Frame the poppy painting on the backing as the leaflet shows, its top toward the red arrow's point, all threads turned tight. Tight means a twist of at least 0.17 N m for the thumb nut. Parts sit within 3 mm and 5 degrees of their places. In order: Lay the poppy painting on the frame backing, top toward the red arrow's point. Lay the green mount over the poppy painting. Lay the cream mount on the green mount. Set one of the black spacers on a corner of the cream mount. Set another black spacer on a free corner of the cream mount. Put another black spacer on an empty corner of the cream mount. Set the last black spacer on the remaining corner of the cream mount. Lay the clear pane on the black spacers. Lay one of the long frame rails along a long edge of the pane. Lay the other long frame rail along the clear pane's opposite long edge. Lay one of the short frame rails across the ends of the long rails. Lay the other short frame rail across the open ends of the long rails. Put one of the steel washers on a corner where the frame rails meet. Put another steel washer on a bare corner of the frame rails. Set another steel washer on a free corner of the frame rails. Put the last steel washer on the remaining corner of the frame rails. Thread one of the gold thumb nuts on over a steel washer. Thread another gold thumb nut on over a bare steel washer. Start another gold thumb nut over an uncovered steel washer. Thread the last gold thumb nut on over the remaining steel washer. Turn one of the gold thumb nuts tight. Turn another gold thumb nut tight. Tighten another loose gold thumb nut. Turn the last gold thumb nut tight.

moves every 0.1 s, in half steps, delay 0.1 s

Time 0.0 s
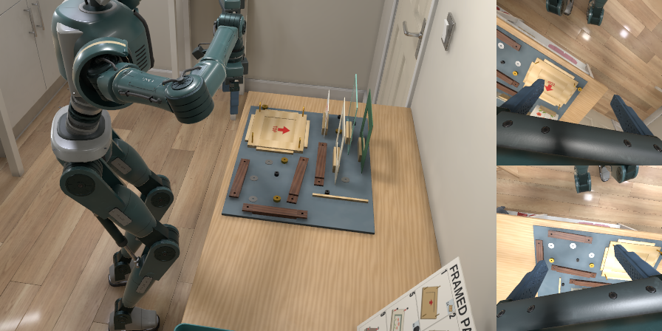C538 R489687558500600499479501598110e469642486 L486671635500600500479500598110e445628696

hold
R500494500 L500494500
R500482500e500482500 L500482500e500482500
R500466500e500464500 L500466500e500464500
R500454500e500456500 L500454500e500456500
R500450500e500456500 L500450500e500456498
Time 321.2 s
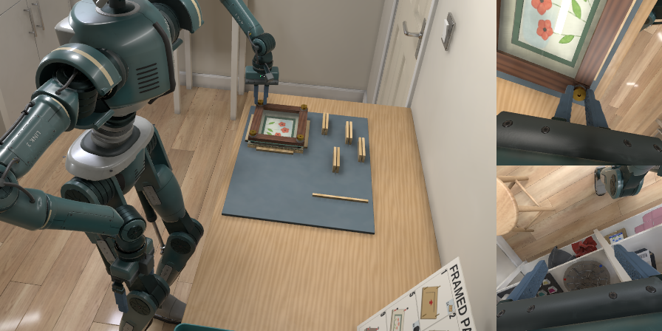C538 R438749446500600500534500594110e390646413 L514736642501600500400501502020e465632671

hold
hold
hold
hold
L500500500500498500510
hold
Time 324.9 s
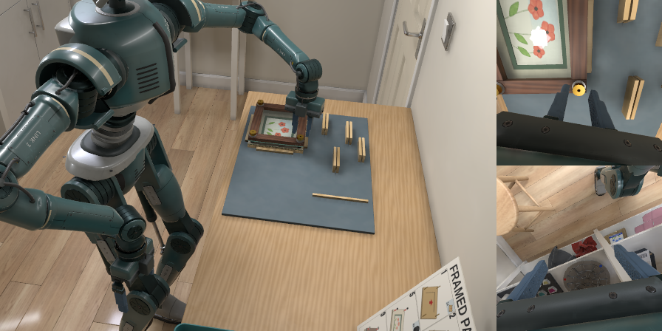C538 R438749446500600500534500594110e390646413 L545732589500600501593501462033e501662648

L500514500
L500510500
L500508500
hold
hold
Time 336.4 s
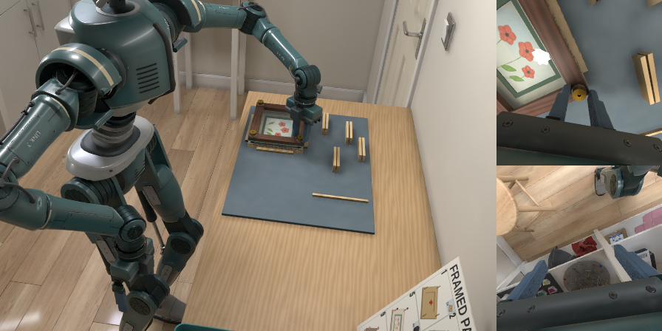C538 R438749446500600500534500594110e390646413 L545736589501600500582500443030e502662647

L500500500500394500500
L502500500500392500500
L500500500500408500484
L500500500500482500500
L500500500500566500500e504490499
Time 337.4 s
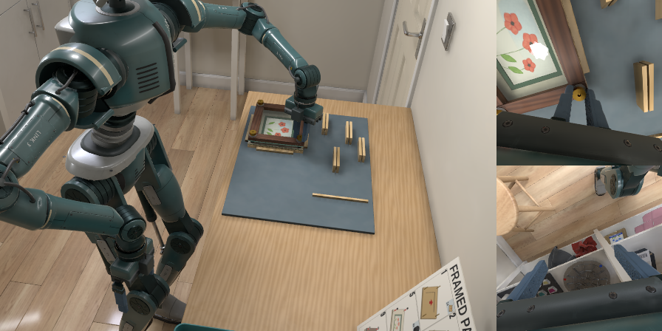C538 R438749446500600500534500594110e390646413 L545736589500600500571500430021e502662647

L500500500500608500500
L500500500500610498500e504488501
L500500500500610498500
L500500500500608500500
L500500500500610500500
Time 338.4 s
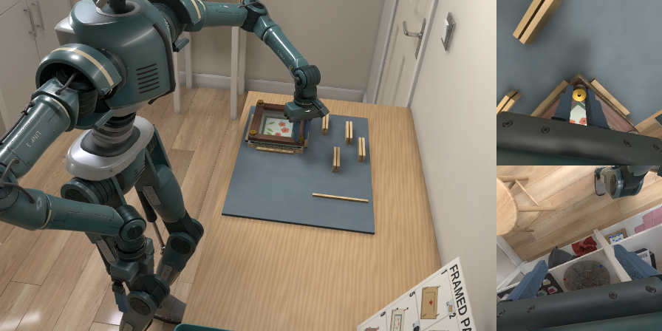C538 R438749446500600500534500594110e389646414 L545736589500600501404500471021e503660647

L500498502500608498500
L500498502502608500500
L500498502502610500500
L500498502500608500500
L500498502500608500500
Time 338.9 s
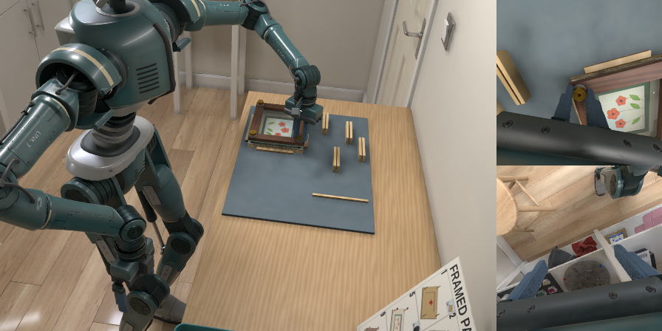C538 R438749446500600500534500594110e390646413 L545736589500600500426500567021e504658647

L500498502500610498500
L500498502500610498500
L500498502500608500500e506488497
L500498502502608500500
L502498502502606498500
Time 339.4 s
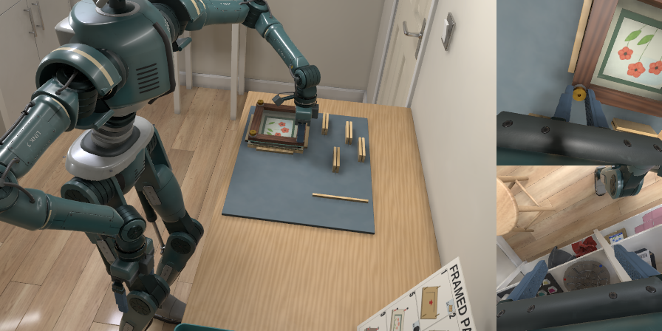C538 R438749446500600500534500594110e390646413 L545736589500600500521500598021e504656647

L500498502500600500500
L500498502500562500500
L500498502500524500500
hold
hold
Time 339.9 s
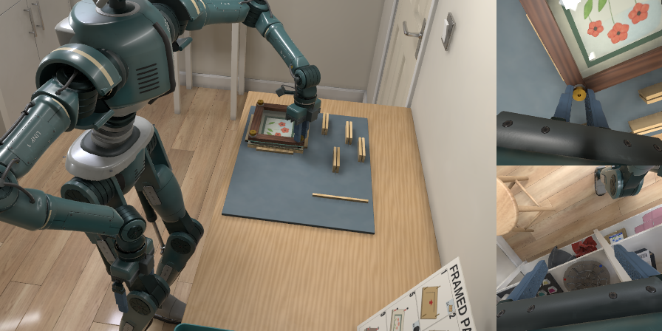C538 R438749446500600500534500594110e389646413 L545736589500600500572500570021e504655647

L500498500500452500510
L500498500500406500509
L500498500500392500500
L500500500500390500500
L500502500500390502500
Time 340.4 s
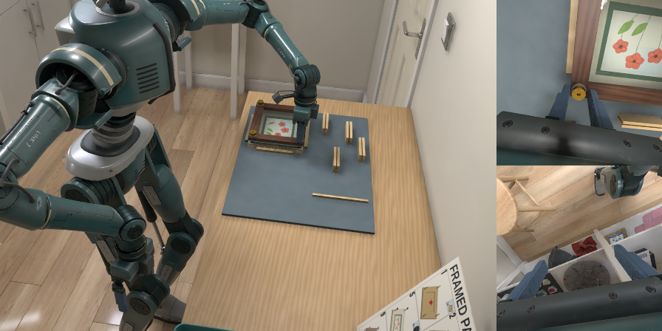C538 R438749446500600500534500594110e390646414 L545736589501600500514500599030e504656647

L500500500500392500500
L500500500500392500500e500498500
L500500500500392500500
L502500498498390500500
L500502500498392500500
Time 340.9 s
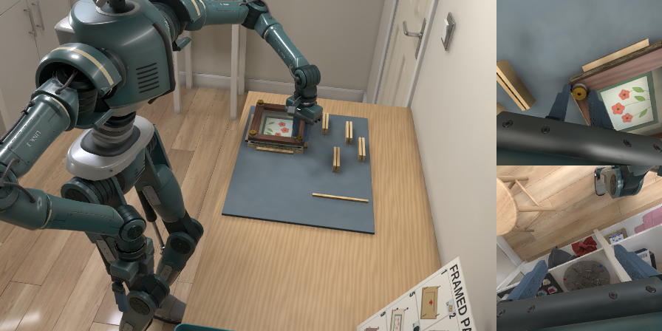C538 R438749446500600500534500594110e390646413 L545736589501600501422500563030e504657647

L500500500500392500500
L500500500500390500500
L500500500500392500500
L500500500500394500500
L498500500500390500500e500500500
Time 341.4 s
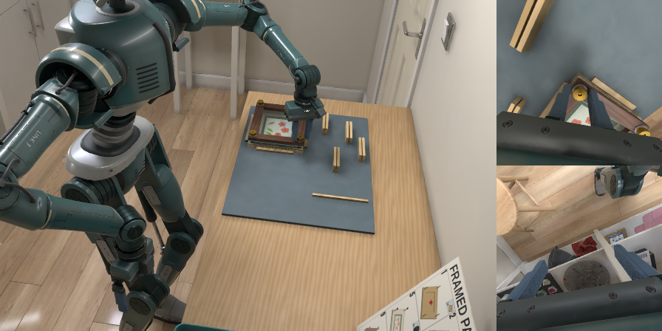C538 R438749446500600500534500594110e390646413 L545736589501600501407501464030e503659647

L500498500500392500500
L500498500498390500500
L500500500498390500500
L500502500500392502500
L500500500500392502500
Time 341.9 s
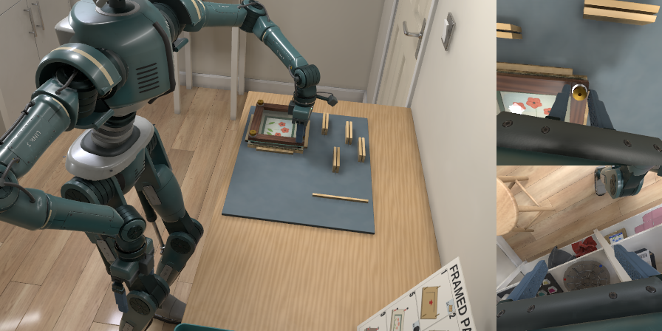C538 R438749446500600500534500594110e390646413 L545736589501600500483500402030e502660647

L500500500500392500500
L500500500500390500500
L500500500500392500500e500502500
L500500500500390500500
L500500500500390500500
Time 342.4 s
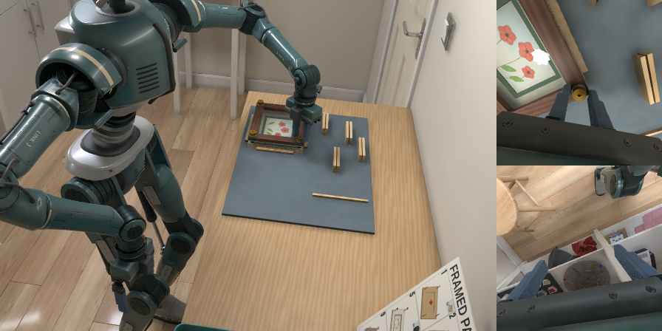C538 R438749446500600500534500594110e390646413 L545736589501600500576500435030e502662647

L500502500500392502500
L500500500500392502500
L500500500500406500480
L500500500500482498500
L500500500500564500500e502490502
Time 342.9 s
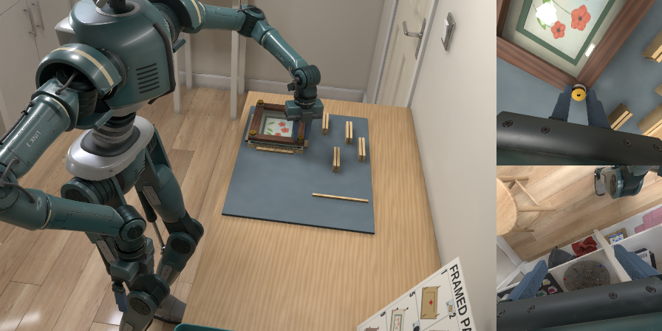C538 R438749446500600500534500594110e389646413 L545736589501600501598499519022e501664647

L500500500500602500500
L500500500500608500500
L500500500500610500500
L500500500500610500500
L500500500500608500500
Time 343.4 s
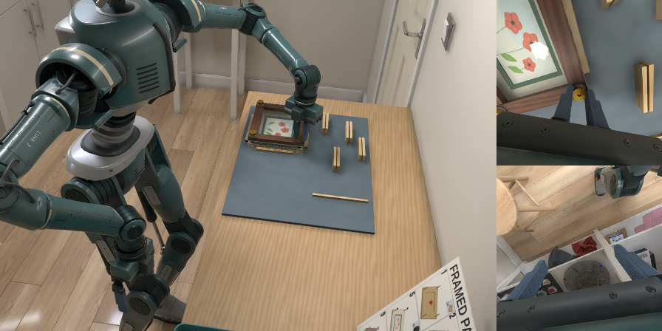C538 R438749446500600500534500594110e390646413 L545736589500600500572500430021e502662647

L500500500500608498500
L500500500500608498500e504486501
L500500500500608500500
L500500500500608500500
L500500500500608500500
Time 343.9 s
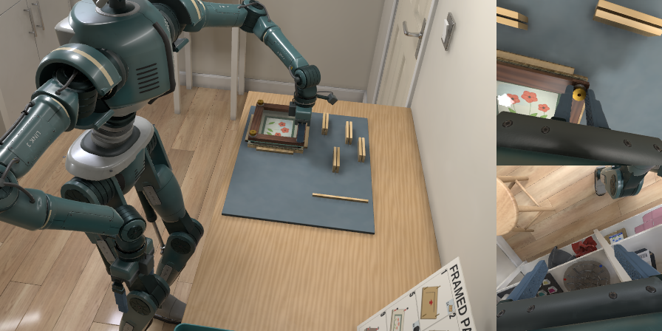C538 R438749446500600500534500594110e390646413 L545736589500600500478500403021e503660647

L500500500500610498500
L500500502500608498500
L500500502502608500500
L500498502502608500500
L500498502500608498500
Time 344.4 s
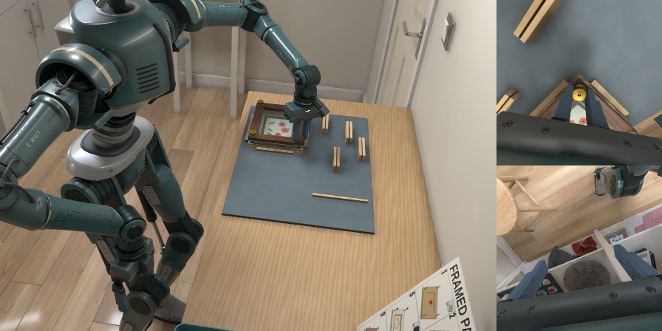C538 R438749446500600500534500594110e390646413 L545736589500600501405500470021e503659647

L500498502500608498500e504488499
L500498502502608500500
L500498502502608500500
L500498502500610500500
L500498502500608500500
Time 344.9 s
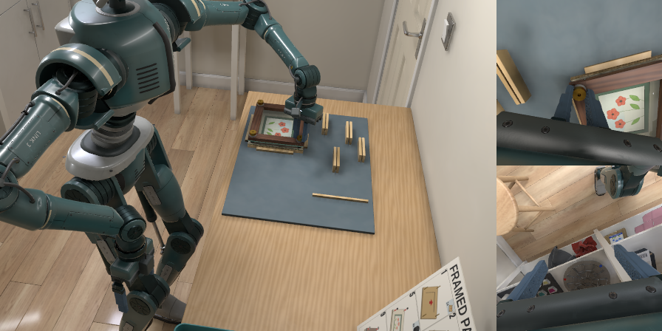C538 R438749446500600500534500594110e390646413 L545736589500600500426500567021e504658647

L500498502500608498500
L502498502500608498500
L502498502502608500500
L500498502502608500500e506488497
L500498502500610498500
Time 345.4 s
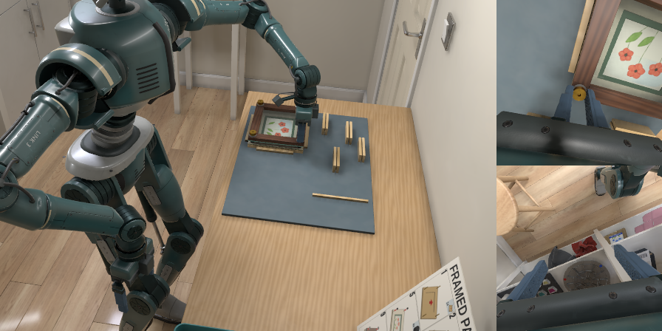C538 R438749446500600500534500594110e390646413 L545736589500600500519500598021e504657647

L500498502500602498500
L500498502502564500500
L502498502502524500500
L500500500498490500500
hold
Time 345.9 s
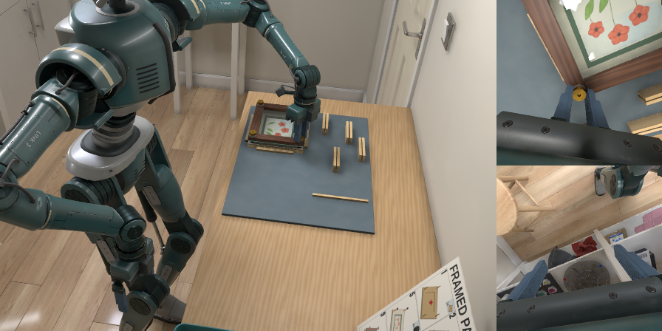C538 R438749446500600500534500594110e390646413 L545736589500600500568500573021e504655647

L500500500500494500500
hold
hold
L500500500500466500510
L500500500500434500509
L500500500500424500500
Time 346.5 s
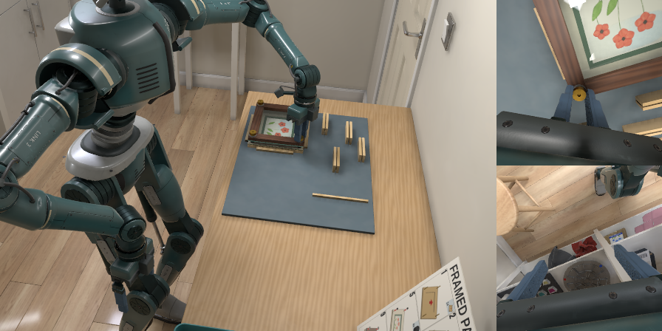C538 R438749446500600500534500594110e390646413 L545736589500600500558500581023e504656647

L500500500500422500500
L500500500500422502500
L500500500500428502500
L500500498500456500500
hold
